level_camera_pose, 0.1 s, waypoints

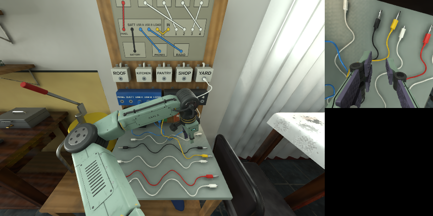R 140 426 383, 21 97 15, 28 9 -95, 25. Base. Head 0 33. Camera 578, 0 54 84, 100 0 0
R535606346521597515528509405025 B500500500 E500500

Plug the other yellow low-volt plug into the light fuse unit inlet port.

R547612343524597510505509401025 E504500
